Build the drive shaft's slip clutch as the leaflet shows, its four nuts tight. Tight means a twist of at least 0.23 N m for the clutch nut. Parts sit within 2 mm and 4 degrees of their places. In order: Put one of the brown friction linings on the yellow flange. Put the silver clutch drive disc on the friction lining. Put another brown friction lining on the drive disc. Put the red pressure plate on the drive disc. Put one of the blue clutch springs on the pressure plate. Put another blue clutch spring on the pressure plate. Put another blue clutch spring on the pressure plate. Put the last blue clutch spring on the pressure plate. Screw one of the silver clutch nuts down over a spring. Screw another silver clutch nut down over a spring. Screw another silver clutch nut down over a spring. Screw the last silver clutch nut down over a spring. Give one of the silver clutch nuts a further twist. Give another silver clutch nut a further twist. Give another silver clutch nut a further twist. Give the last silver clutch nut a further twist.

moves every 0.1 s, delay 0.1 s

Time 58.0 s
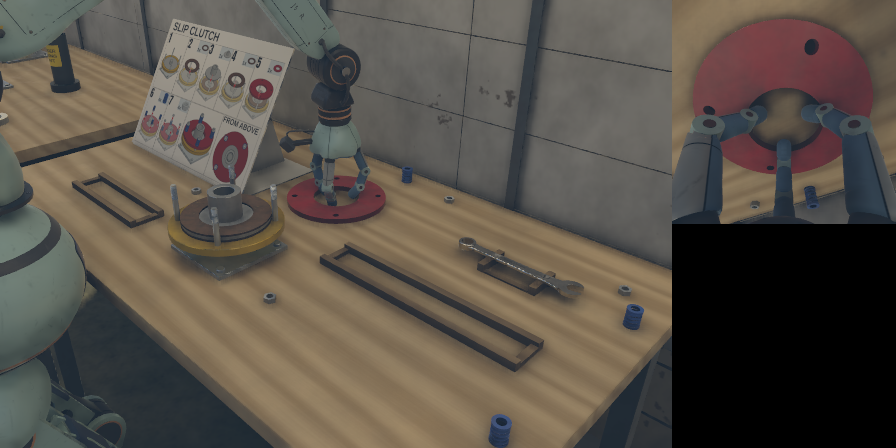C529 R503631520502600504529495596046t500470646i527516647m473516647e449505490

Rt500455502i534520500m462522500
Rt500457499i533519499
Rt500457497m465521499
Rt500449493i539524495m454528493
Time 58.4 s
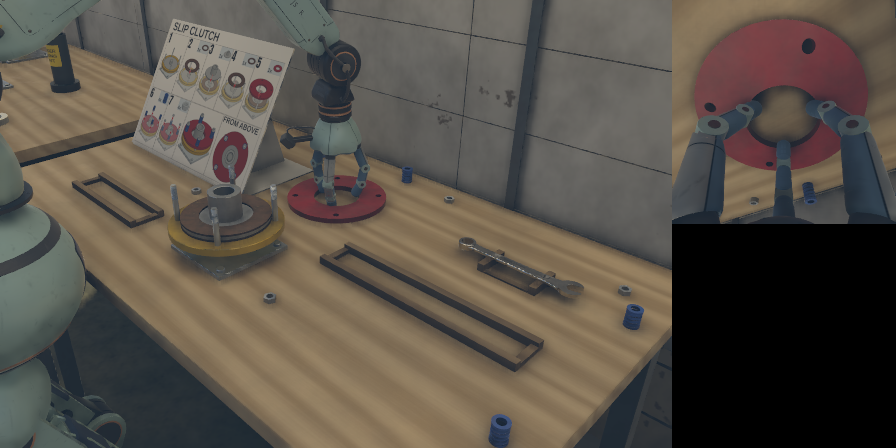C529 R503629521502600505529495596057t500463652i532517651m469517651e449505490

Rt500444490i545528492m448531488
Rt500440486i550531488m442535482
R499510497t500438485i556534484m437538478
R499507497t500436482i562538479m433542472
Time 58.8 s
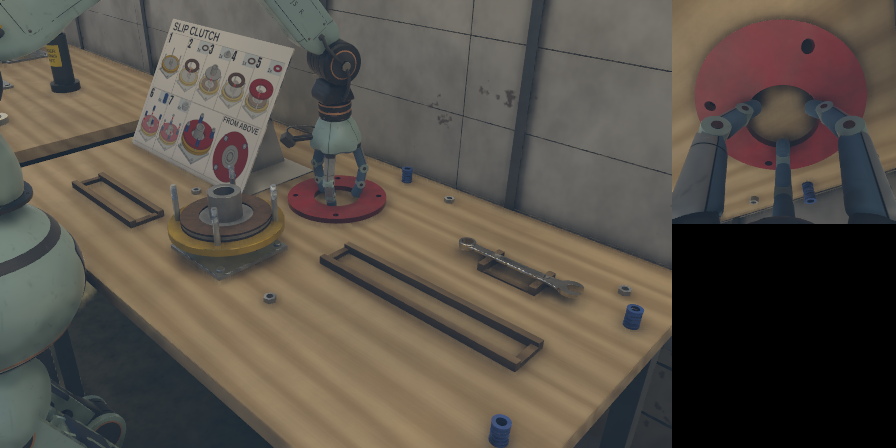C529 R503629521502600504529496596057t500462653i532517652m469516653e448505490

R499504497t500434481i565540475m431543470
R499503498i567541472m429544466
R500502499t500431479i568540470m428543464
Rt500434482i568540471
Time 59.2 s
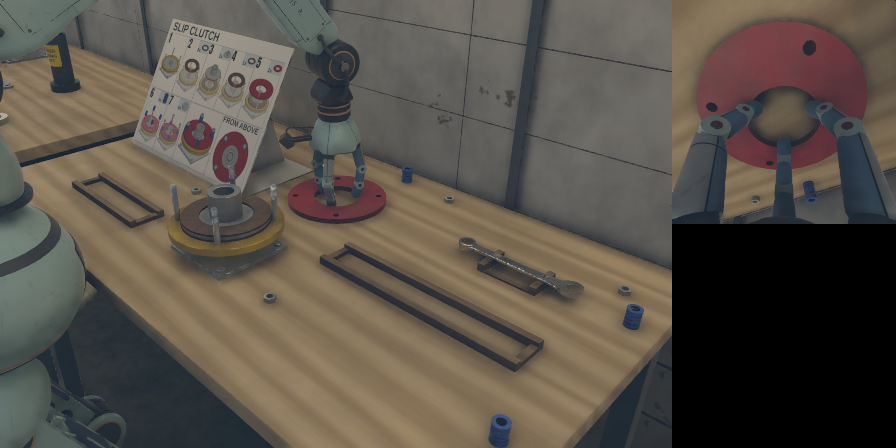C529 R503629520503600504529495596057t500464652i531519653m469518655e448504490

R500501500t500430479
Rt500430480i567539472
hold
hold
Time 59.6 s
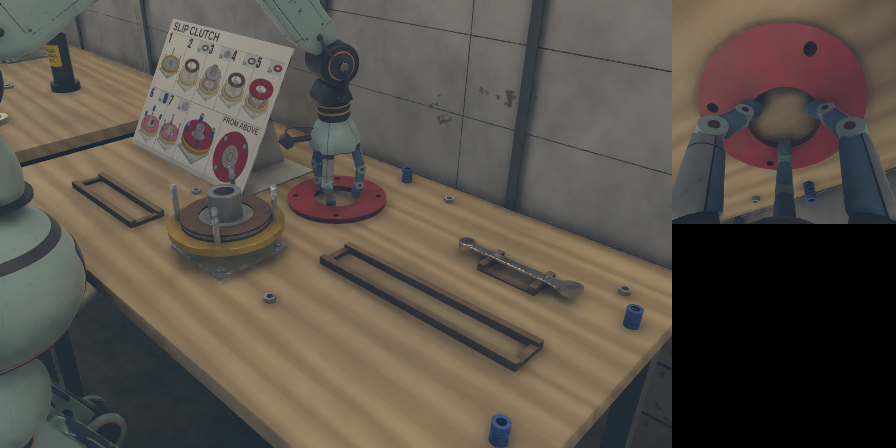C529 R503629520503600505528495596057t500465651i531519652m468519655e448504490

Rt500433483i567538473
R500500500t500432482
hold
Rt500430480
Rt500429480
Rt500434484i568537473
Rt500431482
Rt500435484
R500499500500500500500t500434483
R500497500500500501500t500430481m428541464
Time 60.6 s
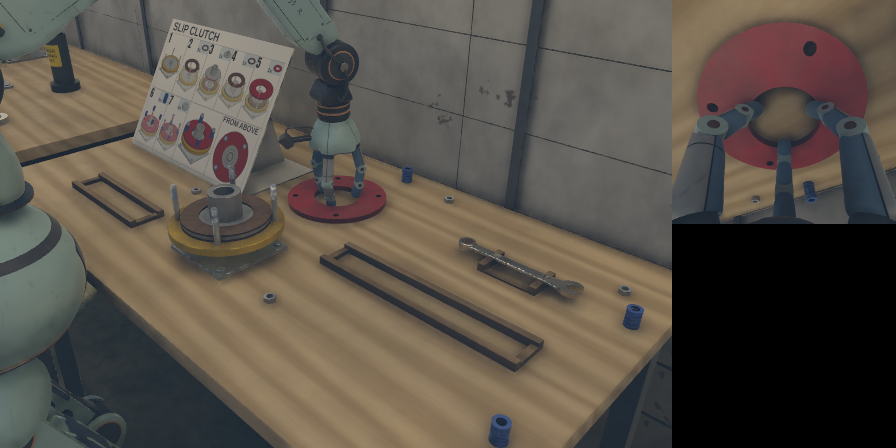C529 R503629520503600504529495596057t500464651i531519652m468519655e448504490

R500495500501500502500t500429480
R500493500t500433483i568537473
R500490500t500433482
R501488500t500430480
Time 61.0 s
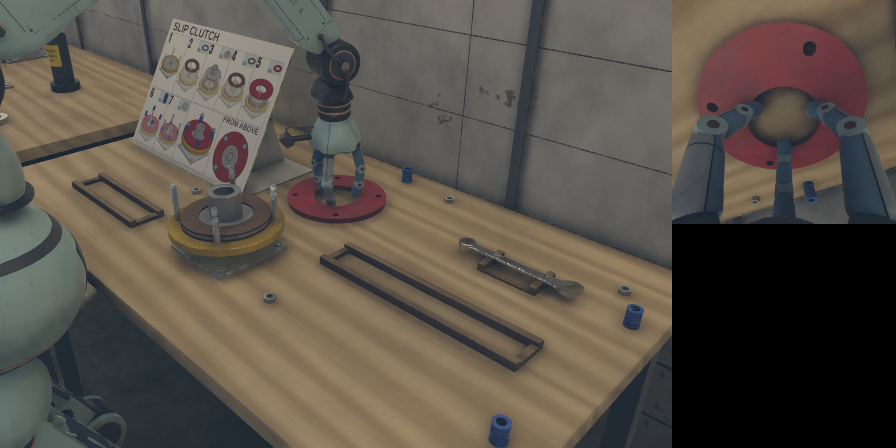C529 R503628520502600505529495596057t500464651i531519652m468518655e448503490

R500486499t500434484
R500486499t500432482
R500486500t500434483i568537473
R500490500t500434483
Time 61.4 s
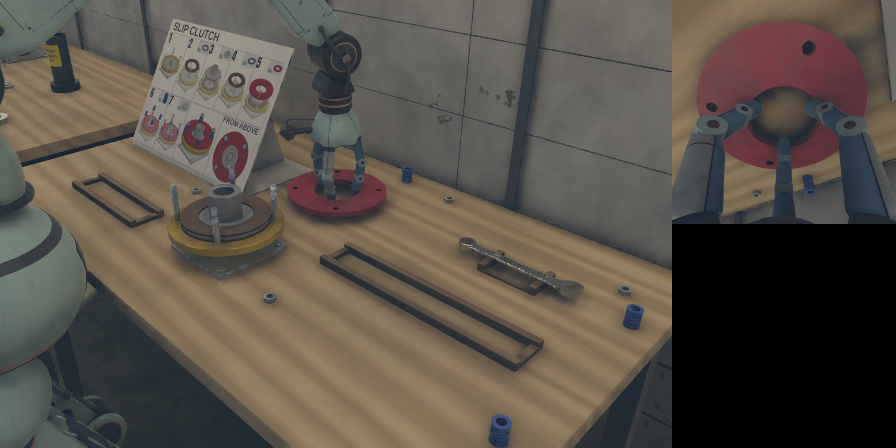C529 R503625520501600505529495596057t500464651i531518652m468518655e447502489

Rt500431481
Rt500434483
Rt500433482
Rt500431480
Rt500435484
Rt500432481m428542464
Rt500435483
R499491499t500434483
R497486497t500431480
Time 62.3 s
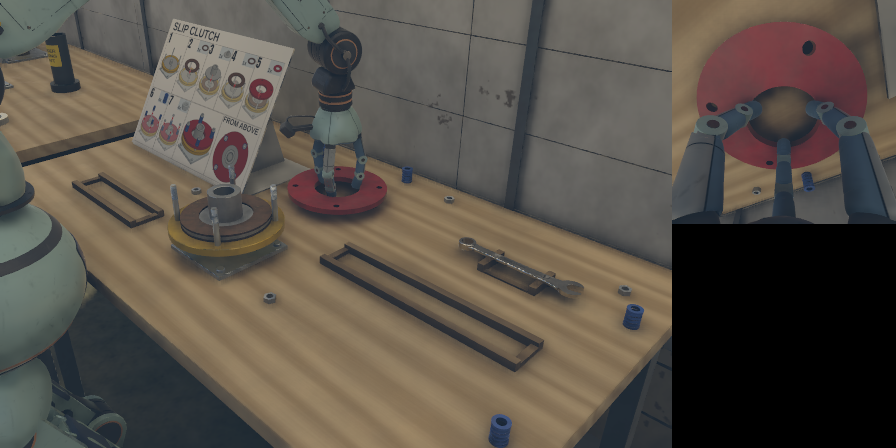C529 R503624520502600505529495596057t500463651i531518652m468518655e447501489

R495479495t500434483
R493475493t500433482
R492472491t500430480
R492472491t500433482
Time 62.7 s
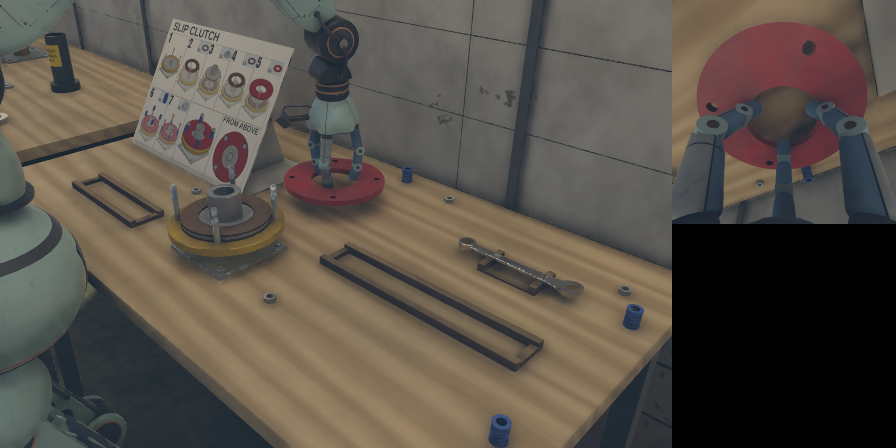C529 R501618519502600505529495596057t500463651i531518652m468518655e444496487

R492471491t500436484
R492471490t500434483
R492471490t500431480
R491472490t500434483
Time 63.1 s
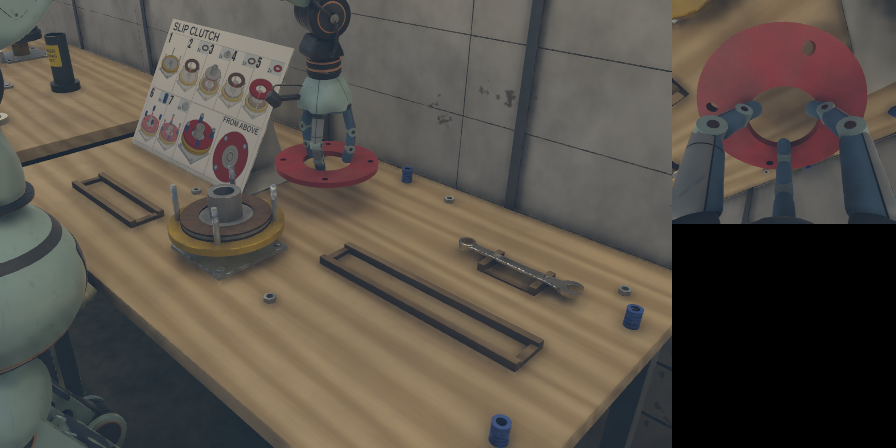C529 R498607515502600505529495596057t500463651i531518652m468518655e438487482

R489471489t500433482
R489471488t500430480
R487471486t500433482m428543464
R484472483t500436484
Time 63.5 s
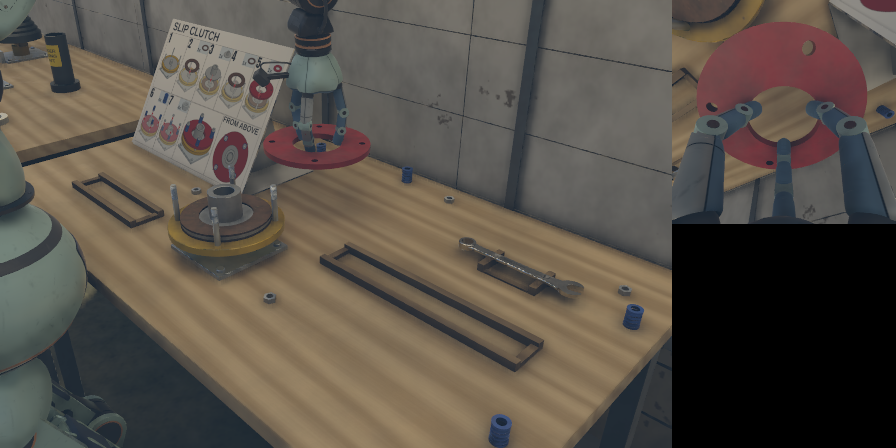C529 R493596510502600505529494596057t500463651i531518652m468518655e431480478

R480474478t500434483
R475478474500500501500t500431480
R471484471t500434483
R470491469t500433482
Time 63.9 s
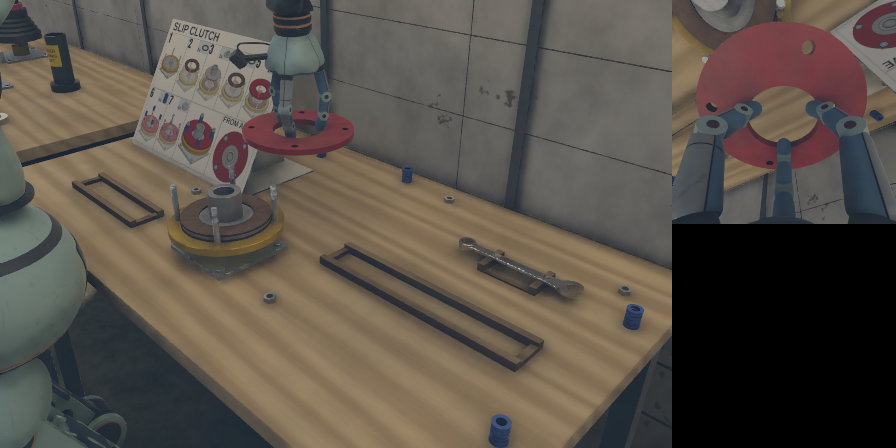C529 R485587502501600505529494596057t500463651i532518652m469518655e421471471

R470497469t500430479
R470500468t500433482
R471502470500500501500t500436484
R472504472t500434483
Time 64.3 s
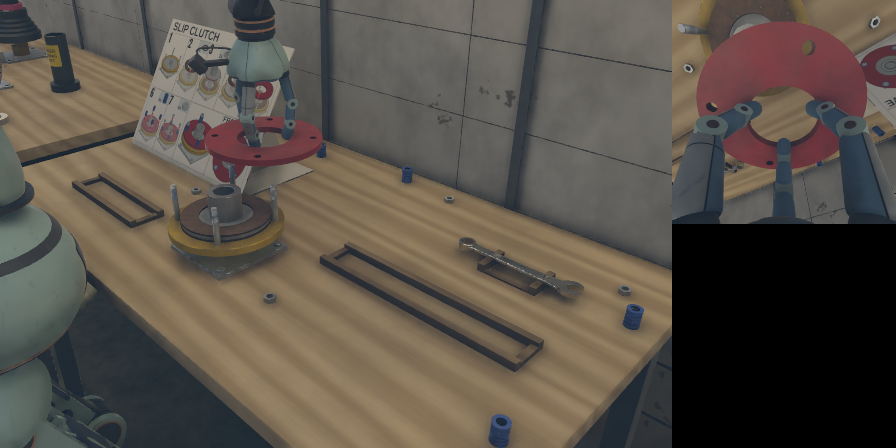C529 R471587489501600506529494596057t500463651i532518652m469518655e410465465

R477507477t500431480
R482510481t500434483
R488510488t500433482
R494509494t500430479
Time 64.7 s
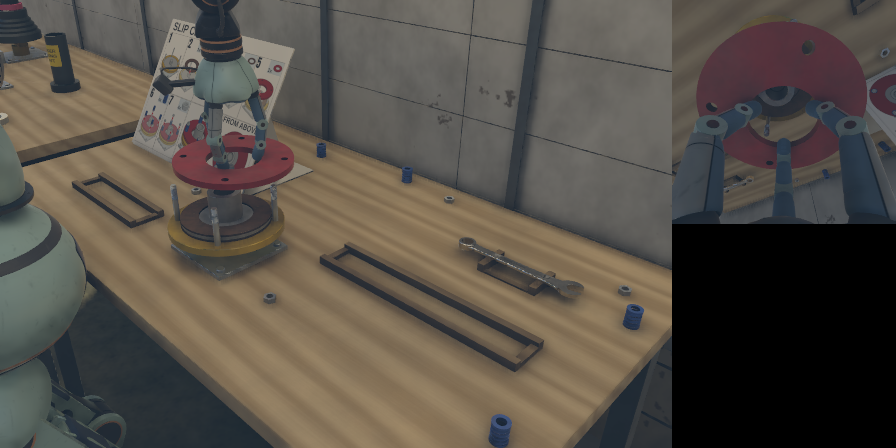C529 R461592479501600506529494596057t500463651i532518652m469518655e406463462

R498505498t500433482
R499500500t500436484
Rt500434483
Rt500431480
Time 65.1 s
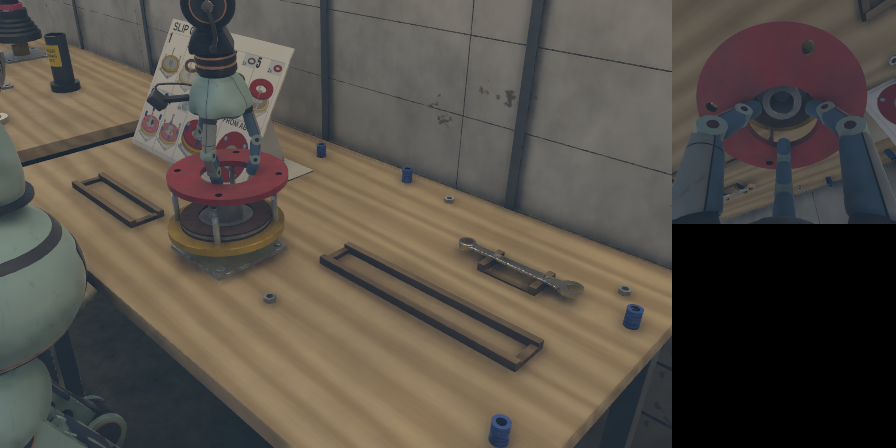C529 R459597477500600506529494596057t500463651i532518652m469518655e409464462

Rt500434483
Rt500433482
Rt500430479
Rt500433482
Rt500436484
R497498499t500434483
R495500498t500431480i567538473
R494502498499500499500t500434483
